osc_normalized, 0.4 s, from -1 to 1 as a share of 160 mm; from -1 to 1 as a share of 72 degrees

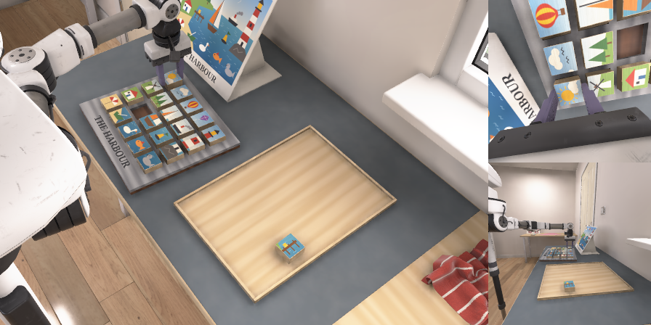R 748 343 45, 0 0 -100, -97 22 0, 44. Base. Camera 100 -552 982, 47 44 -76, 71 -71 3

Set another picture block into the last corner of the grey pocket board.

[-0.001, 0.000, -0.040, 0.000, 0.000, 0.000, 0.38, 0.000, 0.000, 0.000]
